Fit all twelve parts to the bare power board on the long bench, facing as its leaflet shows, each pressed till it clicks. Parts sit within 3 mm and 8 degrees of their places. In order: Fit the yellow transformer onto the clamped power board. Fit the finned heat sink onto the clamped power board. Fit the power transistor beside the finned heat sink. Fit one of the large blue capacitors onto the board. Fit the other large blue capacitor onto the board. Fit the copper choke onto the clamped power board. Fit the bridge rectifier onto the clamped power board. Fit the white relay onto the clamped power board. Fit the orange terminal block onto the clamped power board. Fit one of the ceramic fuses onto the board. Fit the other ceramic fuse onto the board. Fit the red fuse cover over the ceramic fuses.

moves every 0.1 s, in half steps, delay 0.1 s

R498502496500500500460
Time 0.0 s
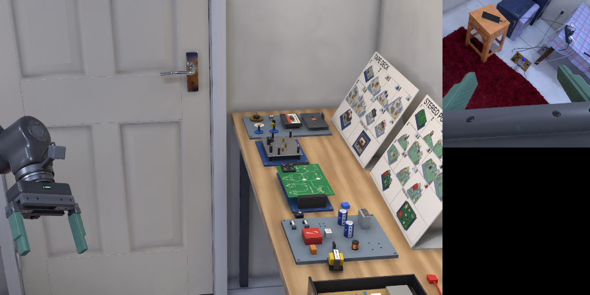C525 R428663484534560428436459435110e352558533

R501494501503496500460
R505480507504490498460
R510462528507486498500
R518452551510482498465
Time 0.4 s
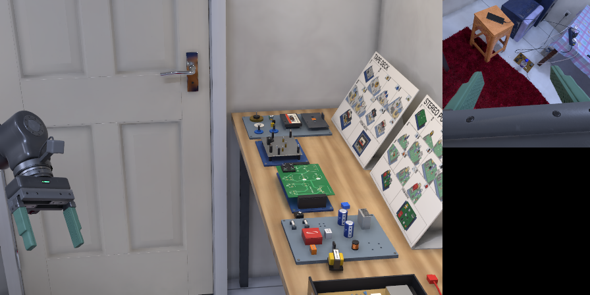C525 R429658487539562432440461430070e345557535

R525448574513478498500
R528452585513476498500
R530454589514476499500
R532454590513476501500
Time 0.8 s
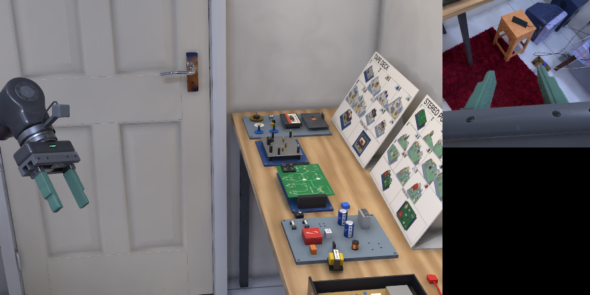C525 R435647505550567445452469418056e331557536

R532454590513476501500
R530454589514476502500
R529454591514476502500
R530454592514476502500
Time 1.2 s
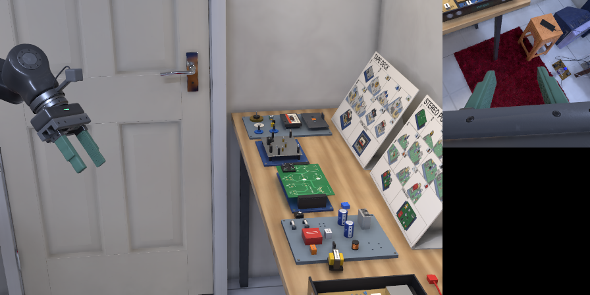C525 R441637525558572462468476408056e325557535

R529454591513476504500
R529452591513476504500
R529452591513474504500
R529454591514474505500
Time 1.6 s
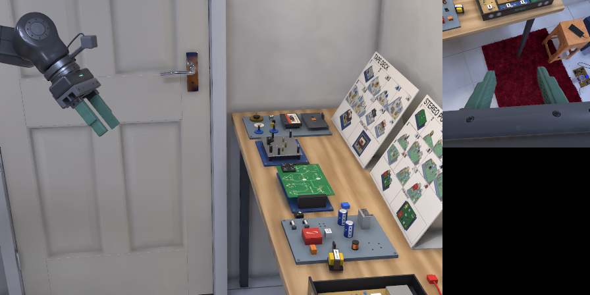C525 R446627543561575477484483403056e325557534

R529454591513476506500
R529454591513476506500
R526456588512476505500
R526458585510478507500
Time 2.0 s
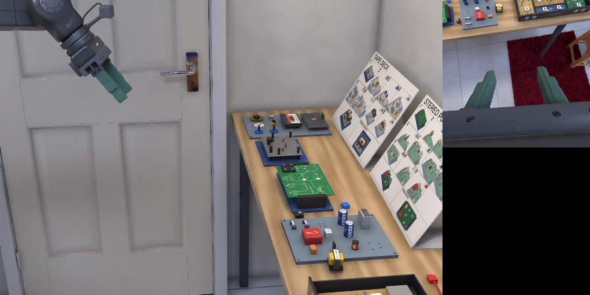C525 R453616566561580497504493400056e331557536

R521474570510480507500
R515496549509480505500
R505506524507486504500
R502506507
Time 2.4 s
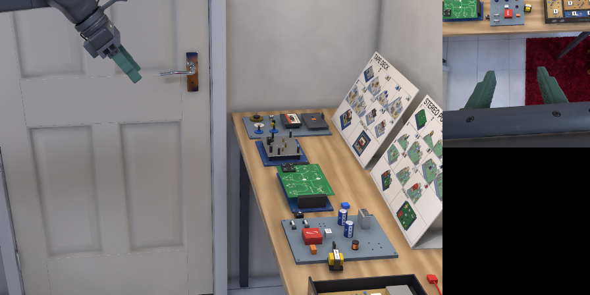C525 R456613578557582510518499402056e336557538

hold
hold
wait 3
R500502492
hold
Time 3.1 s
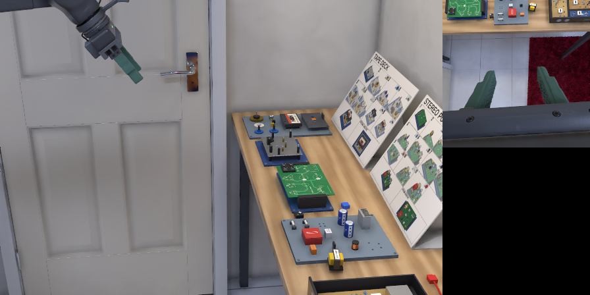C525 R456613577557582510518500402056e337557538

hold
hold
B501500500
B507500500
B517500500
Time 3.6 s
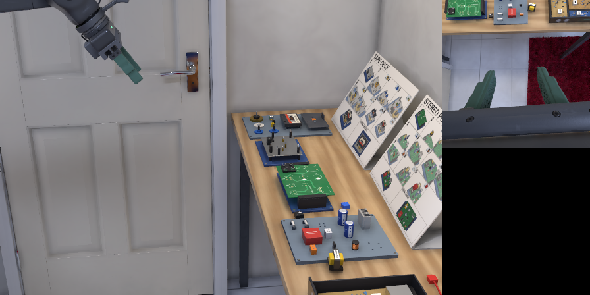C525 R456613577557582510518500402056e337557538

B527500500
R508506497 B536500500
B545499500
B552499501
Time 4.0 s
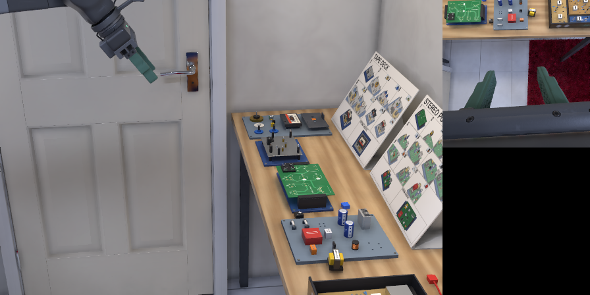C525 R469613579557582510518500402056e352557540

B558500501
B563500500
B567499500
B569499501
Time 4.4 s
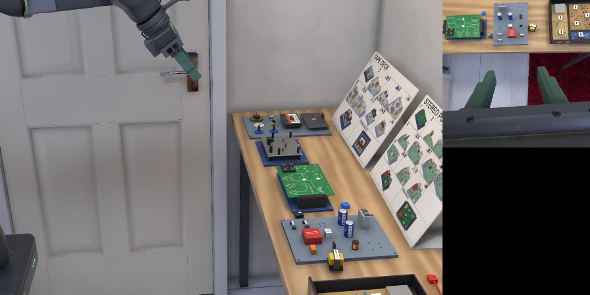C525 R494613581557582510518500402056e378557543

B569500501
B568500500
B566499500
B563499501
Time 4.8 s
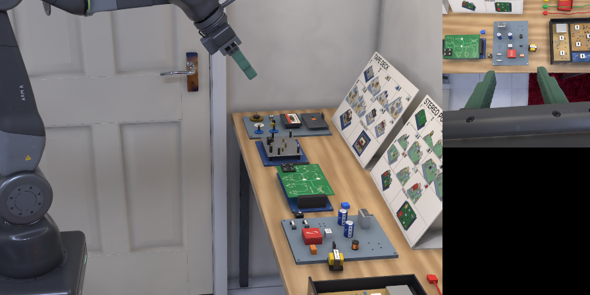C525 R520614584556582510518500402056e401557545

B558500501
B551500500
B544499500
B536499500
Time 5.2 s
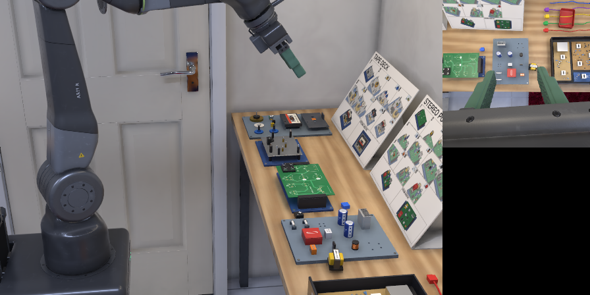C525 R548614587556582511518500402056e430557548

B526500500
B516500500
hold
hold
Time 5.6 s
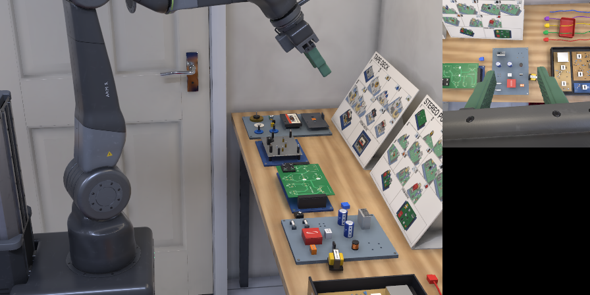C525 R558614588556582511518500402056e438557548

hold
hold
hold
R500502497
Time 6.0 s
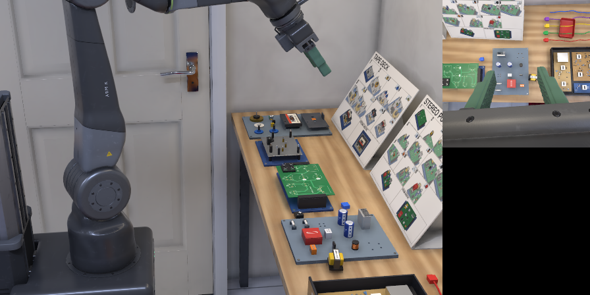C525 R557613588556582511518500402056e438557549

R498508496e504508504
R498518496e504520504
R498530496e504530504
R500538497e504538504
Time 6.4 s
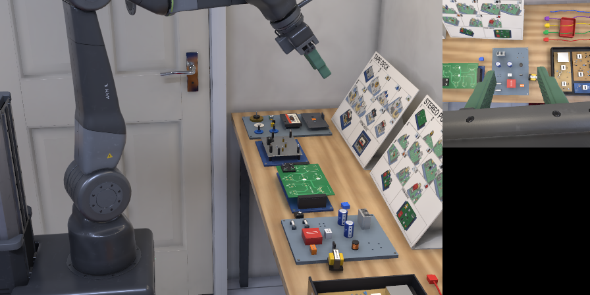C525 R557615588556582511518500402056e437558549

R500546497e506542505
R500552497e506544505
R501554496e506544505
R501550496e506544505
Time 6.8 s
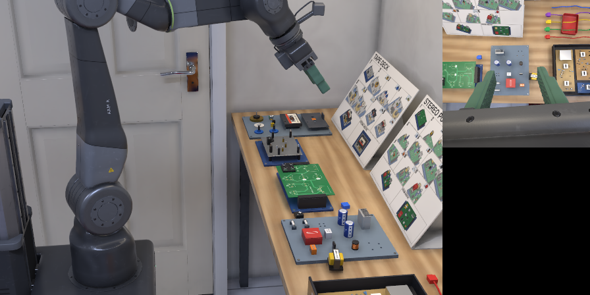C525 R557626588556582511518500402056e438569549

R500544497e506542505
R500542497e504542504
R500544497e504542504
R500544497e504542504
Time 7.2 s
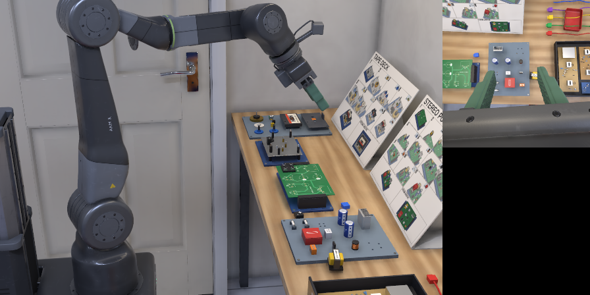C525 R557636588557582511518500402056e438579549

R500540497e504542504
R500542497e504542504
R498542496e504542504
R500544494e504542504
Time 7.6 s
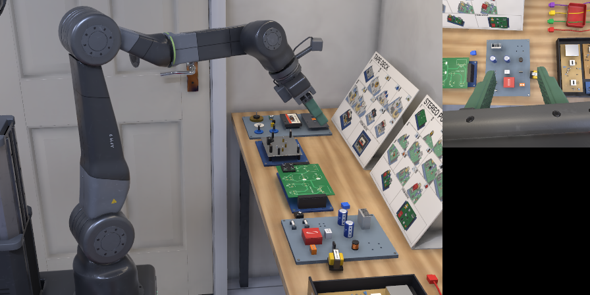C525 R557645588557582511518500402056e438587549

R501542496e504542504
R500544497e506542505
R500544497e504542504
R500544497e504542504
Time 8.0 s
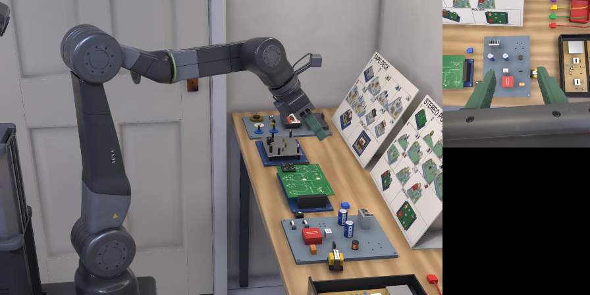C525 R557654588556582511518500402056e438596549

R500542497e506542505
R500542497e504542504
R500542497e504542504
R500542497e504542504
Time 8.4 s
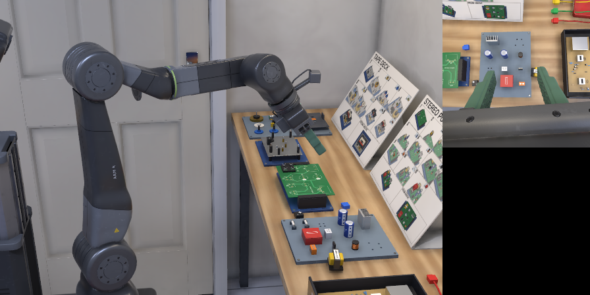C525 R557662588556582511518500402056e438603549

R500544497e504542504
R500544497e504542504
R500542497e504542504
R500536497e504542504
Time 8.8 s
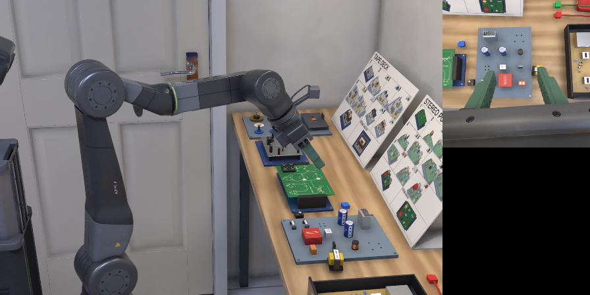C525 R557672588557582511518500402056e438614549

R500526497e503540503
R500516497e504526504
hold
hold
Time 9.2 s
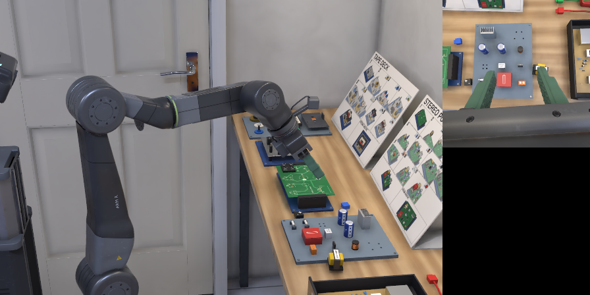C525 R557676588557582511518500402056e437620549

hold
hold
R500504497
R501504496
R505506491503504500500
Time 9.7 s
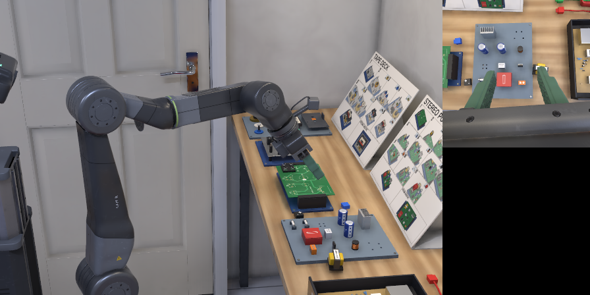C525 R557676588556582511518500402056e438620549

R510512482506508500500
R518542474507508501500
R525574469507508501500
R527592467507508501500
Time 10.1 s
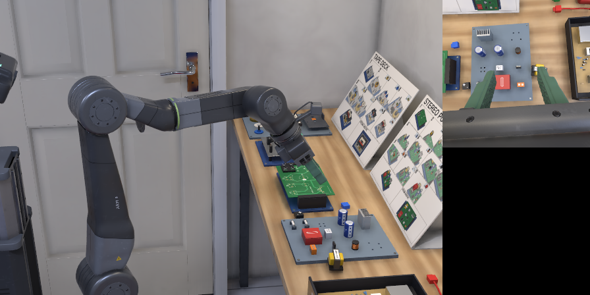C525 R559680585557582511514503401056e439620549

R525598466508510500500
R527598465507510498500
R527598465507508498500
R525596466506508500500
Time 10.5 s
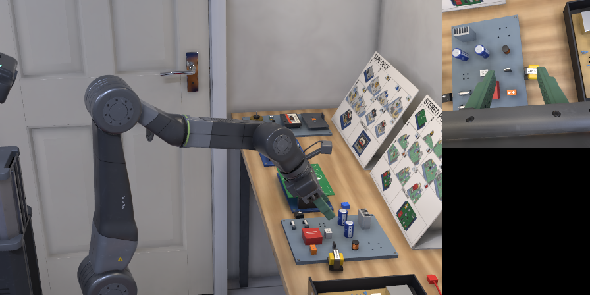C525 R566703578558581511507509401056e450621553

R522590469506508500500
R514570478506506500500
R506548487504506498500
R501524493503504500500
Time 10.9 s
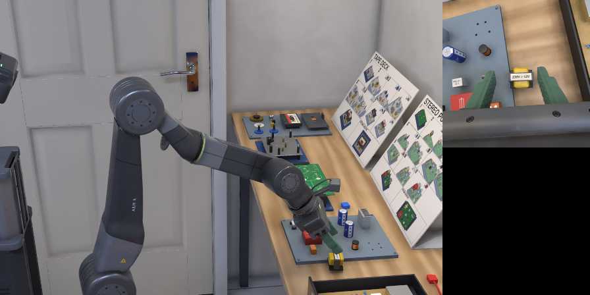C525 R570719573558580512502513401056e458623555

hold
hold
hold
hold
R503516497497502506500
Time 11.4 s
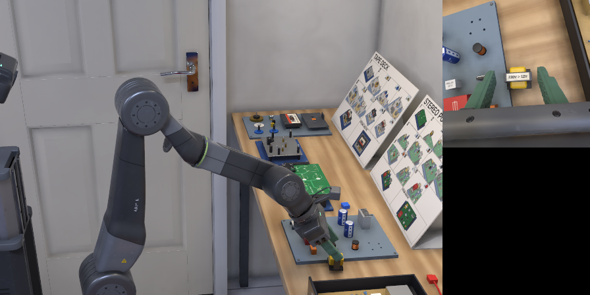C525 R570722573559580512500514401056e460623555

R504532498495502509500
R504540501496502507500
R499536501
R497522500
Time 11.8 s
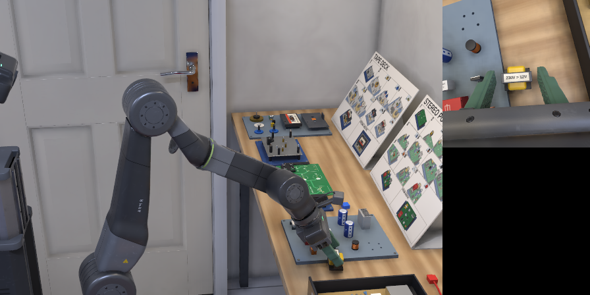C525 R571728573555583509498512401056e465625557

hold
hold
R500502497500500500460
R500502497500500500460
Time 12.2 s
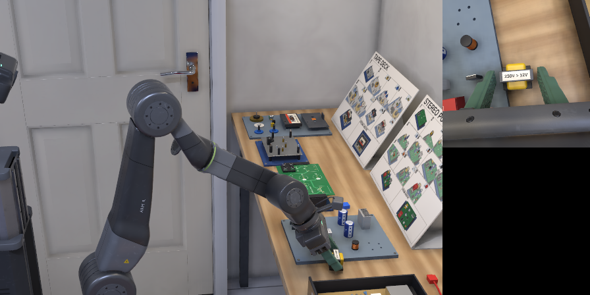C525 R570730573555583509498512401056e466625558

R500502497500500500460
hold
R500500497500500500460
R500502497500500500490
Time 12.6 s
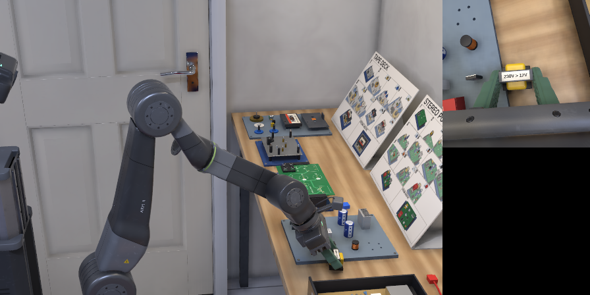C525 R570730573555583509498511401041e466625558

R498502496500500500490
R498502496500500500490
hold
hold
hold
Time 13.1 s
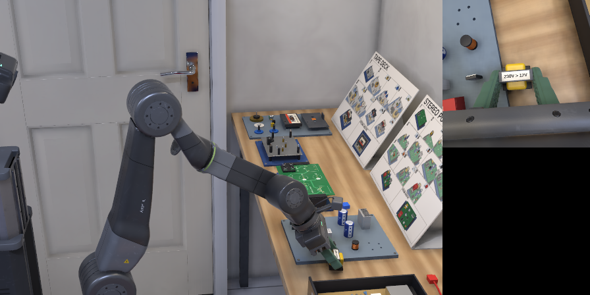C525 R570730573555583509498512401041e466625558

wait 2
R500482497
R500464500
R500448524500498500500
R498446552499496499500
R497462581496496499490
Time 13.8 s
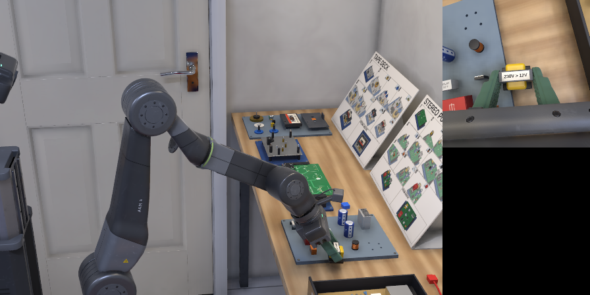C525 R570722577555583509499511401043e461624558

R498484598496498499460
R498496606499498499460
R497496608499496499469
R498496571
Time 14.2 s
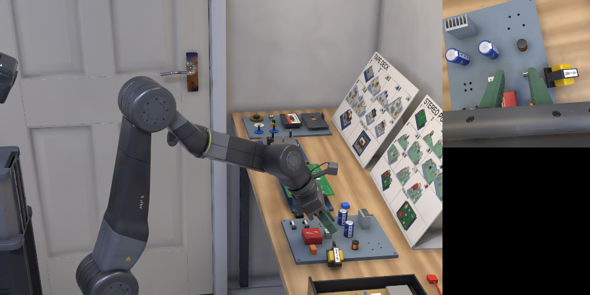C525 R570718596555583507501508400025e462625563

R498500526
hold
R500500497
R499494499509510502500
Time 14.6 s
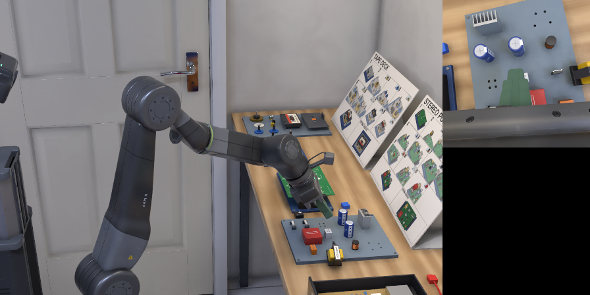C525 R570718605556583508502508400000e463626566

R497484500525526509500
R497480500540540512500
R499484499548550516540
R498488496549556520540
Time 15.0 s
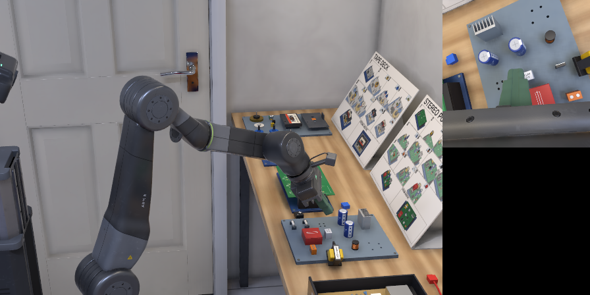C525 R570715606553584512484524404000e462625565

R498492493552560523540
R498496490552562526540
R499498486550562529540
R499500480550562531523
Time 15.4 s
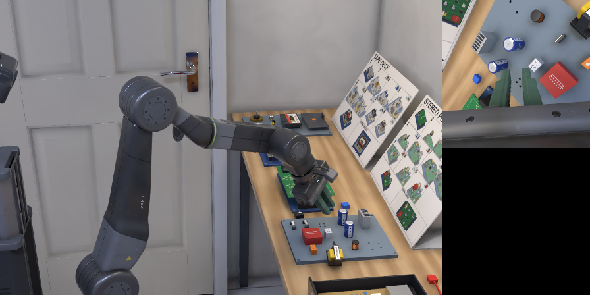C525 R569713605546586524437550441036e462625562

R500502476548562533500
R501502472544560535500
R503506467543560536500
R502506464542560538500
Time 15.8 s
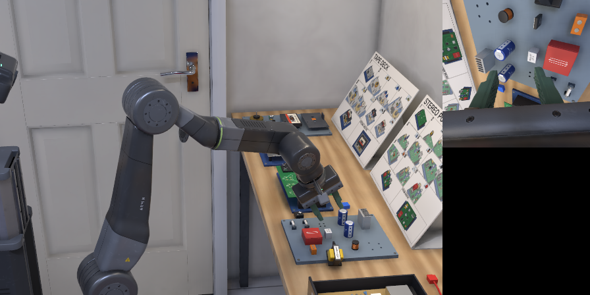C525 R570713600538586534410542495048e465625559

R501508466539560540500
R500508470538558542500
R500508473536558543500
R500506473535560545500
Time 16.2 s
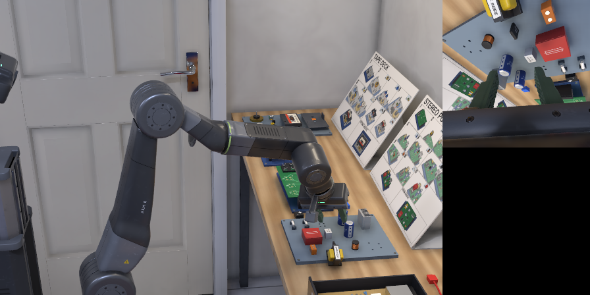C525 R570714594531585543409514539048e468626557

R500506473534560549500
R500506473532558551500
R500506473530556551500
R500504473527556554500
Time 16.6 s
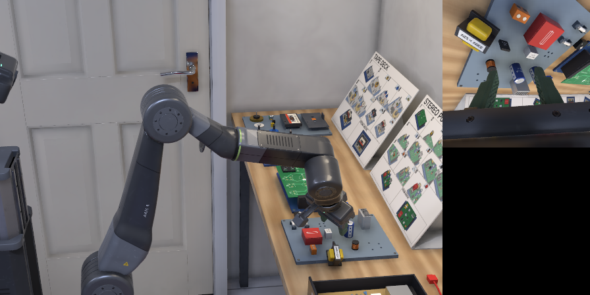C525 R570715589522582552437471572048e473627554

R500506473525556555500
R500506470524556557500
R501508466523554558500
R502508464520552558500
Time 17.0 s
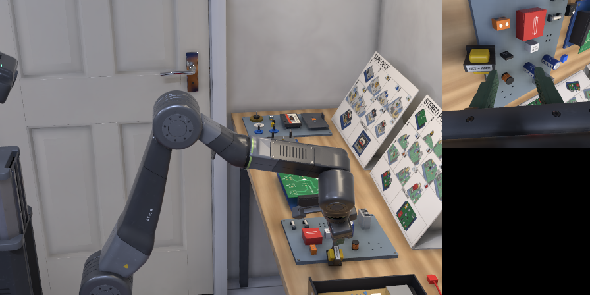C525 R571716582512578561497438579048e481630550

R501510466519552560500
R500508470517552561500
R499508475516550563500
R499508480513548566500
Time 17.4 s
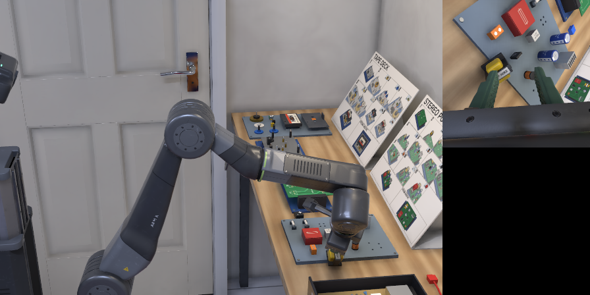C525 R571718576503572569553440560048e487634545

R498508485510546566500
R498508487509546568500
R497506492508546569500
R496512496506540565500
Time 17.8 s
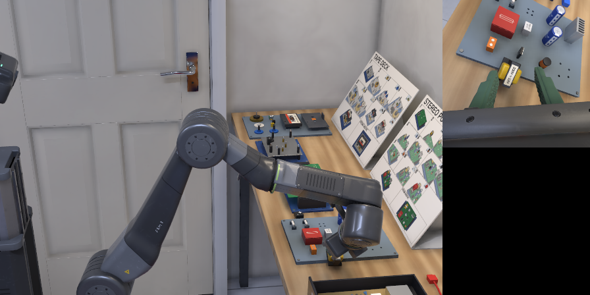C525 R571720573493566575591474531048e494638543

R496518499503534556500
R499518499502524540500
R499508499501510517500
hold
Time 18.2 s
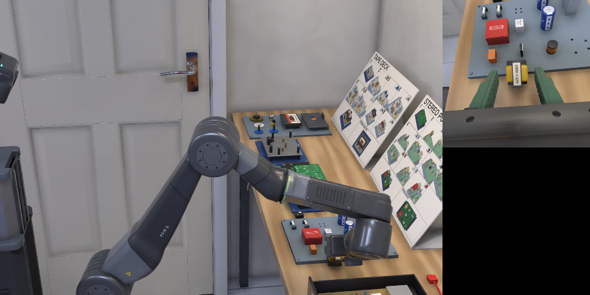C525 R571722573488561578599507510048e498640542

hold
hold
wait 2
R497500500
hold
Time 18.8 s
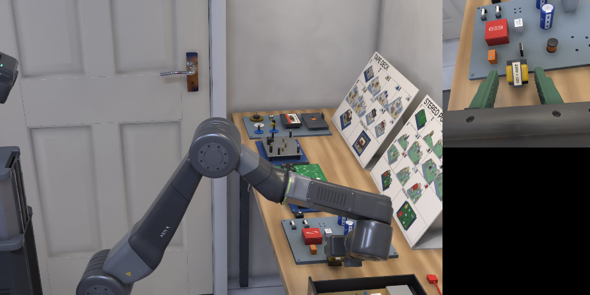C525 R570722573487561578599508510048e498641542

hold
hold
R499514507
R497528516
R495534520
